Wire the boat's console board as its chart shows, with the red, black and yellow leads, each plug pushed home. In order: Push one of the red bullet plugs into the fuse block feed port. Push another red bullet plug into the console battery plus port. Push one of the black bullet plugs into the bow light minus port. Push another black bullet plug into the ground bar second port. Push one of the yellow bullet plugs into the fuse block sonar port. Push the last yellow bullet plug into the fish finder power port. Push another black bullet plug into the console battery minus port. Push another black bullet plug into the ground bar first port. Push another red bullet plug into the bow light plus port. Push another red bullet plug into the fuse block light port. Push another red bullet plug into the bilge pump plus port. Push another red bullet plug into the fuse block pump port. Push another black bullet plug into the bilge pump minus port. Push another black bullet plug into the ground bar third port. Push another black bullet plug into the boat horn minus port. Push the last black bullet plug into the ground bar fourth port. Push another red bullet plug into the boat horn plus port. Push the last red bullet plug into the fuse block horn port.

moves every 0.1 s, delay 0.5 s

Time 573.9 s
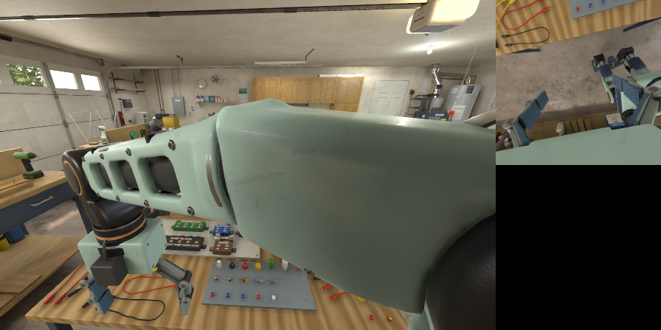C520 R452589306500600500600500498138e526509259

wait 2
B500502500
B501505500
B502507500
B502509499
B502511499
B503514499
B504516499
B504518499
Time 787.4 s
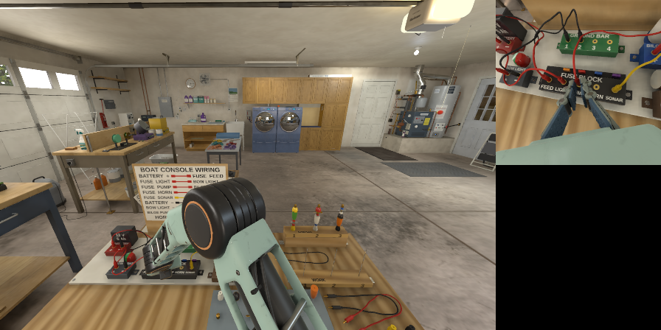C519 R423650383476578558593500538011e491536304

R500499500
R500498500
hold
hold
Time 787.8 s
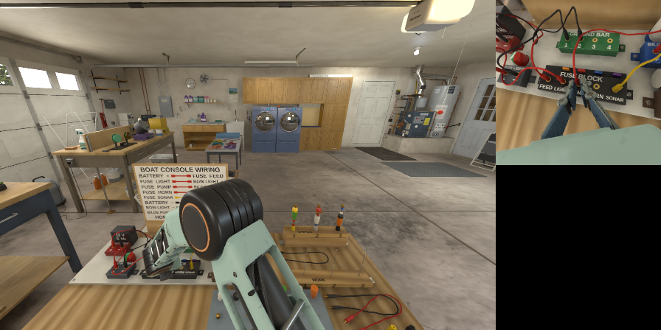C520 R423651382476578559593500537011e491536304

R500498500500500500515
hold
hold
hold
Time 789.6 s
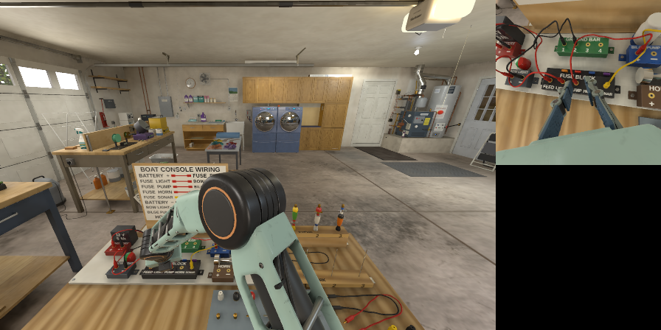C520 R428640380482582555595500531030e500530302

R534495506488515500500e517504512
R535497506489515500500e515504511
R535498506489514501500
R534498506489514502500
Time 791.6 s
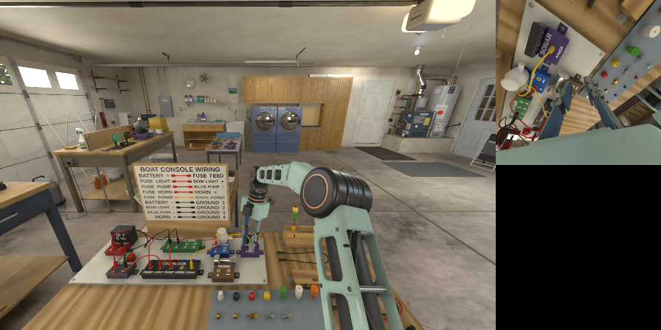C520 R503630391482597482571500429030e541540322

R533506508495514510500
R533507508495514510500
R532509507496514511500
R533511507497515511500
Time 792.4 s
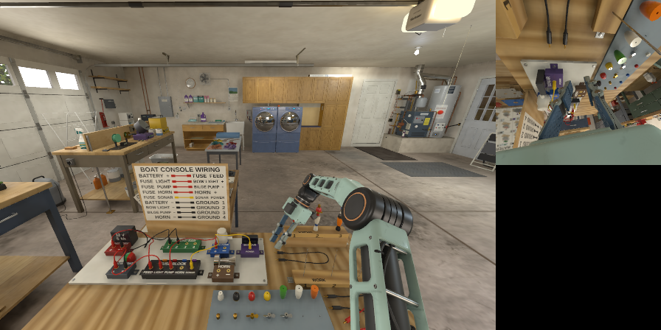C520 R533635397446582481534500406030e566554326

R512523503500509507500
R507522502500505504500
R503517501500503502500e508513499
R501512501
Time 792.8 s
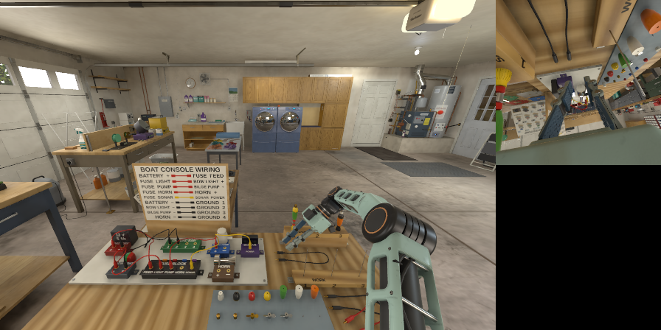C520 R547640400429570491512500401030e579563324

R500506500
hold
hold
hold
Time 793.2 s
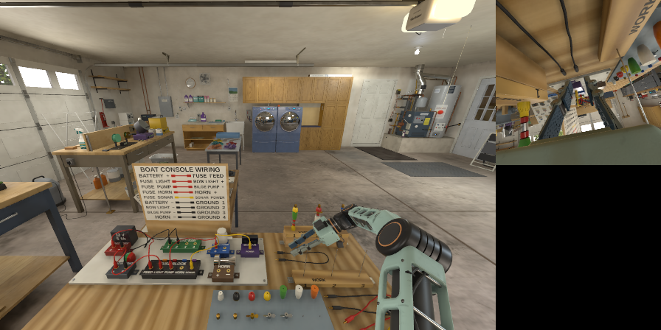C520 R553650401421561501498500400030e586572323

R497502500500500500494
R493505499
R486510499
R482512499
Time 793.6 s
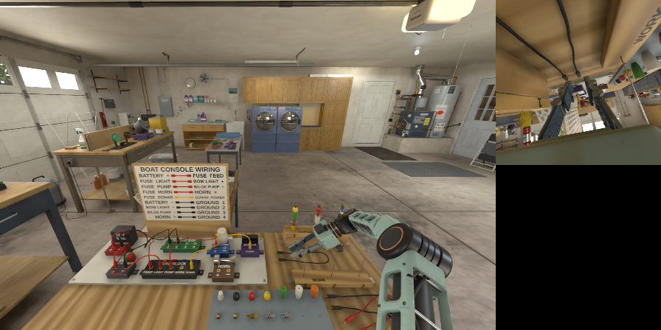C520 R553654401421561502497500400030e587574323

R483514500500500499500
R487513500
R491511499
R495508500
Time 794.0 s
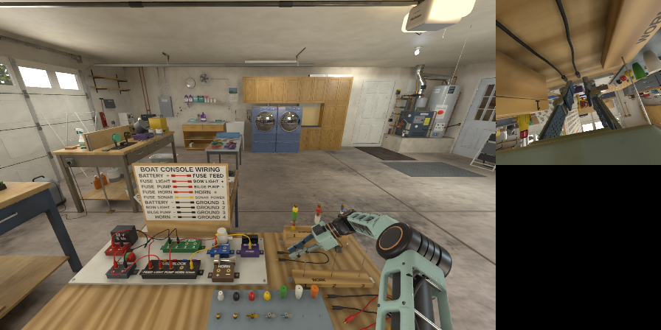C520 R551655401421561502497500400024e587574323

R498505500
R499504500
hold
R499504500500500500490
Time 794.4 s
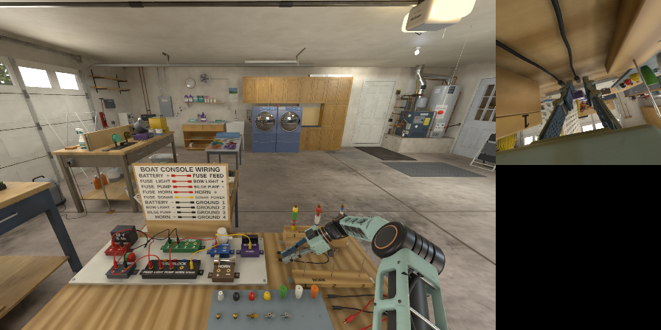C520 R544661401421562502497500400024e585574324

R499504500500500500490
R499504500500500499490
hold
hold
hold
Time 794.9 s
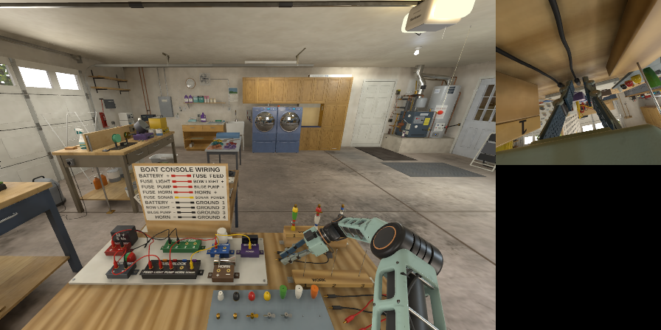C520 R543662402421561502497500400024e585575325

R499504500500501500478
hold
hold
R500503501
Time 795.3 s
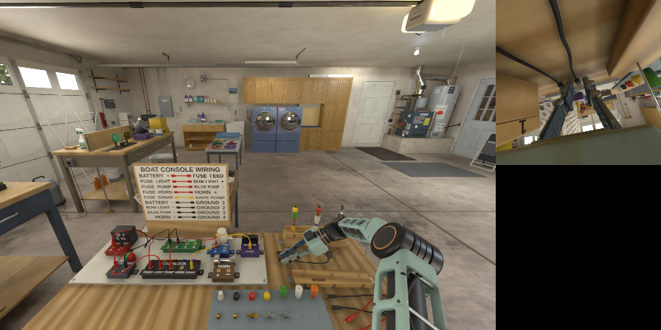C520 R543662402421562502497500400023e585575325

hold
hold
hold
hold
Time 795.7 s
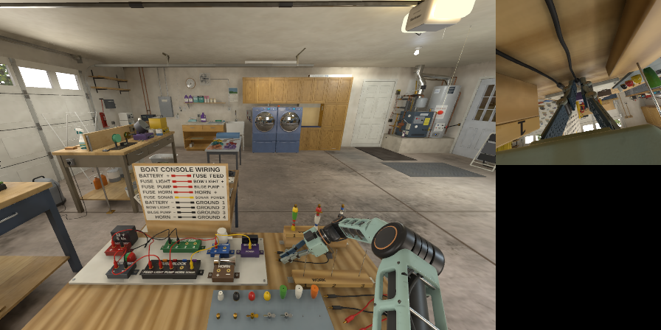C520 R543662401421561503497500400011e585575325

R500500501
R500496501500499499500
R500488500500498498500
R500480499500496496500
R500472498500493493500
R500467498500491490500
R499463496501488488500
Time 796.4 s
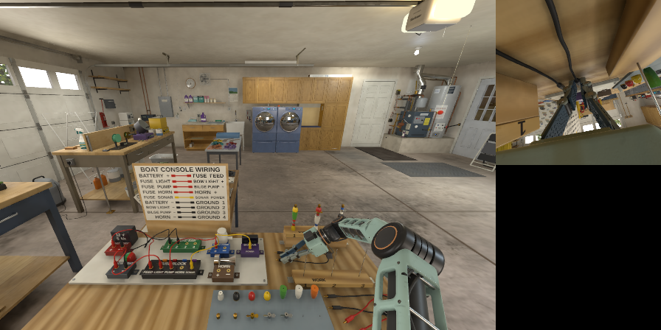C520 R543662401421561503496500400011e585575325

R499463495501487487500
R499462494502486487500
R498462493503486487500
R498462493504486487500
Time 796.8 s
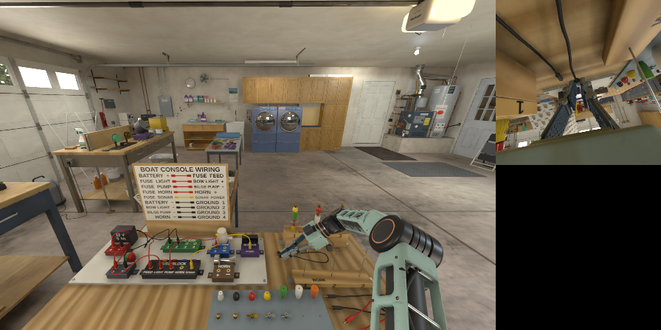C520 R543654401425566498503500400011e582569325

R498463494504486487500e481477493
R499463495504487488500e482479492
R499463495505487488500e480479491
R499462496506486488500
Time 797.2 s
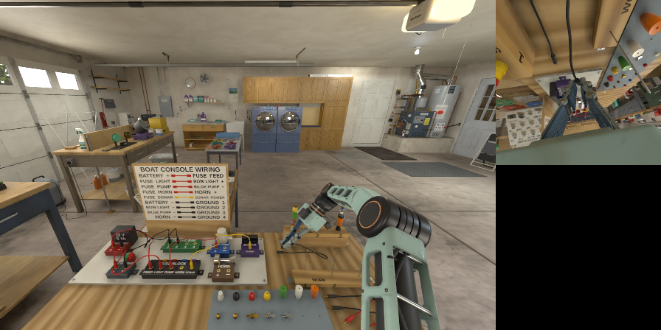C520 R543638399441579487521500402011e572556324

R500462497507486488500
R500462499508486489500
R500463500508487489500
R501462500508487489500
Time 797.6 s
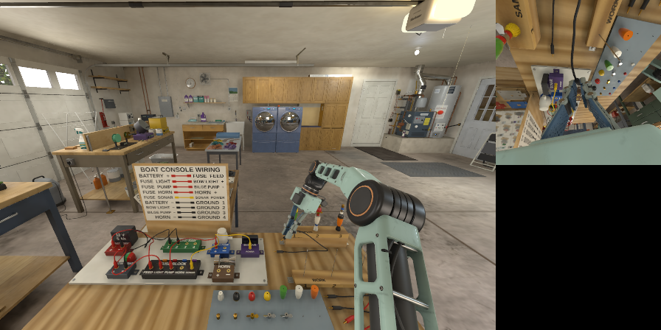C520 R542621396461590483541500409011e563545321

R501463500509487490500
R501463501510487491500
R500462501510487491500
R500462501510487492500
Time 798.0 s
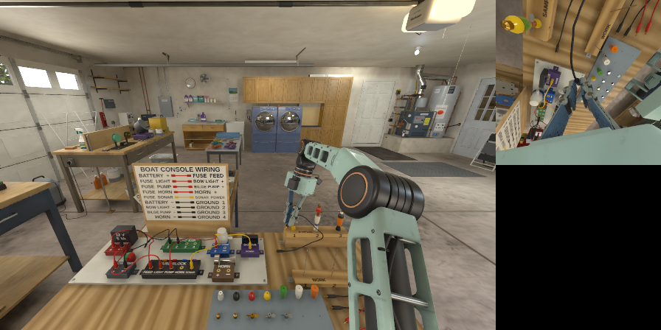C520 R542604395481597487559501419011e554536316

R501463501510487492500
R501463501511487493500
R500461501511487494500
R500458501511489495500
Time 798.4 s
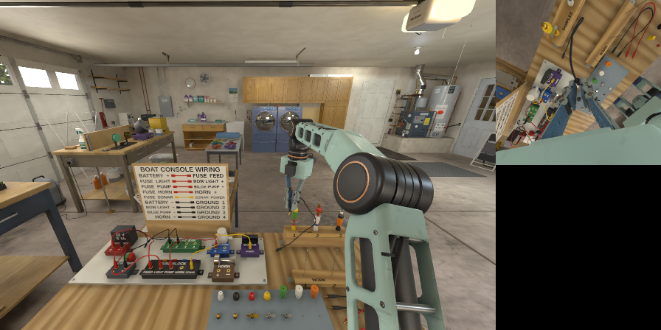C520 R542587395498600499574501433010e548527308

R500457501509491496500
R500458501506493497500
R500463501504496498500
R500473501502498499500
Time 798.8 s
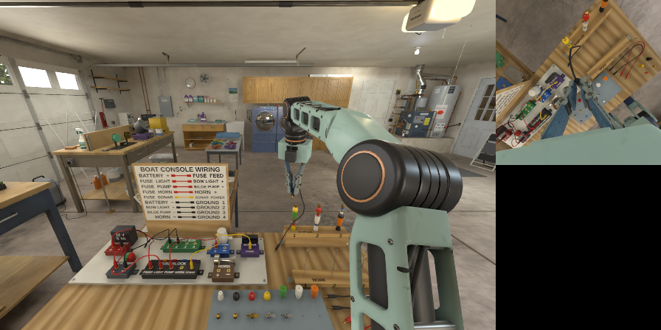C520 R542570395509598516586500450010e544520298

R500484501
R501493501
hold
hold
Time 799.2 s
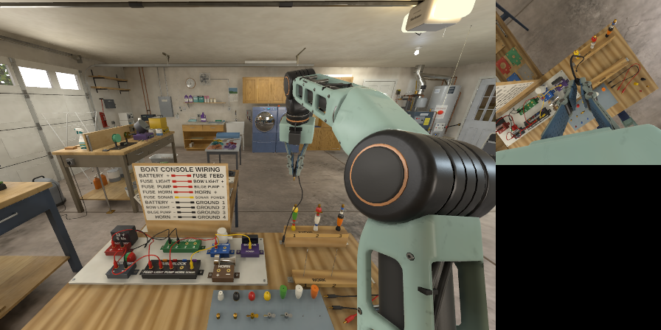C520 R542552395512595530593500463010e542517293

hold
hold
hold
hold
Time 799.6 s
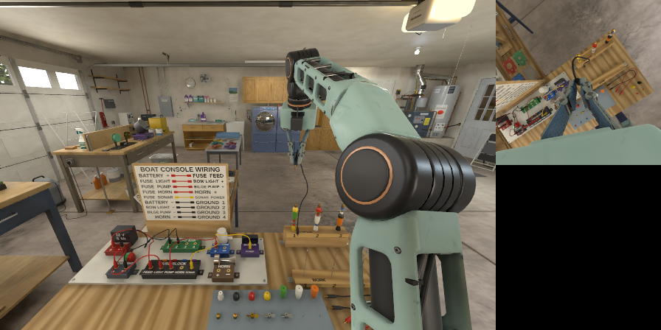C520 R542543395512594532593500464010e541519295

hold
hold
hold
hold
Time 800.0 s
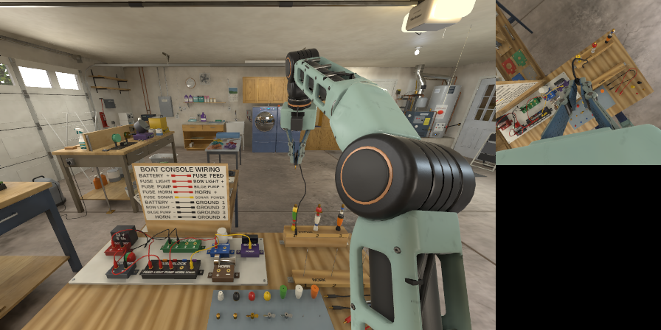C520 R542543395512594532593500464010e541519296

hold
hold
hold
hold
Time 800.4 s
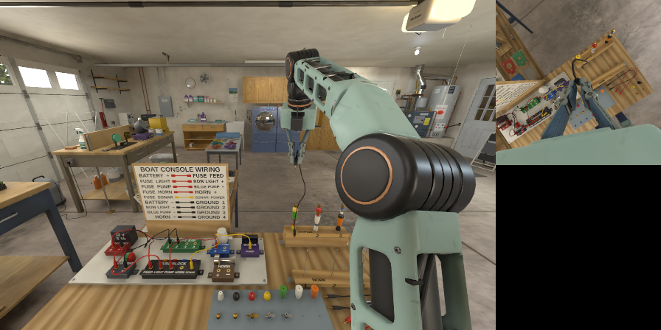C520 R542543395512594532593500464010e541519295

hold
hold
hold
hold
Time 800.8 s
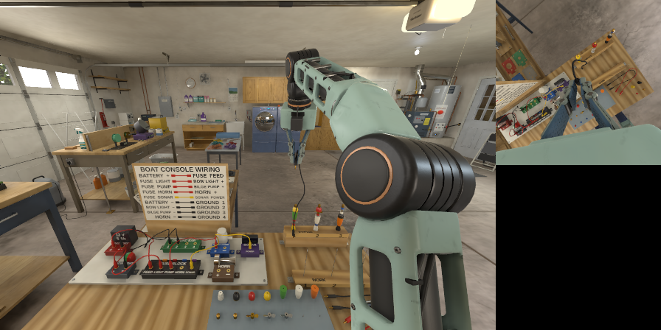C520 R542543395512594532593500464010e541519296

hold
hold
hold
hold
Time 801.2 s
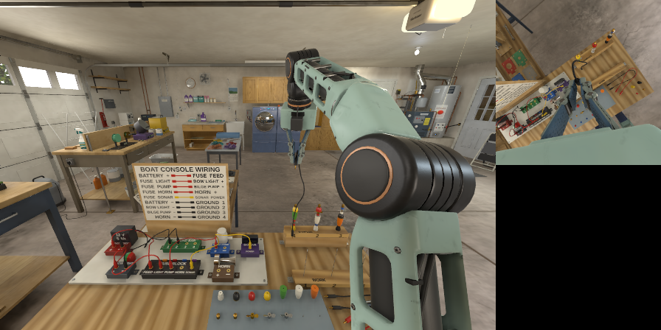C520 R542543395512594532593500464010e541519296

hold
hold
hold
hold
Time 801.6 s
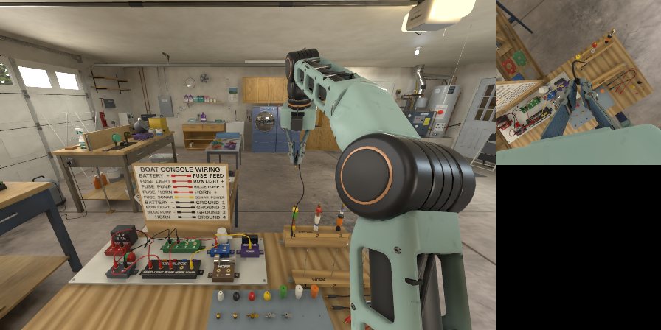C520 R542543395512594532593500464010e541519296

hold
hold
hold
hold
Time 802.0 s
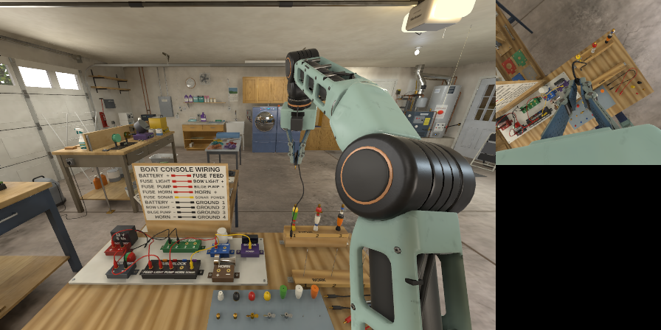C520 R542543395512594532593500464010e541519296

hold
hold
hold
hold
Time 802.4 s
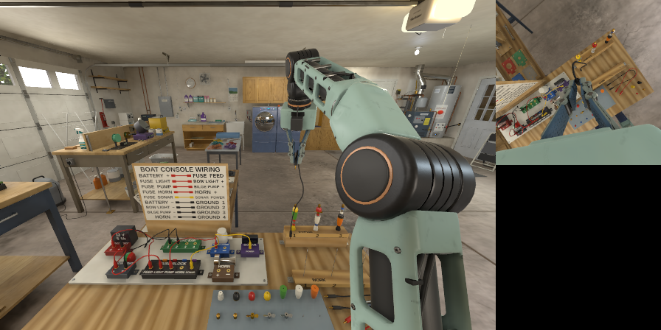C520 R542543395512594532593500464010e541519296

hold
hold
hold
hold
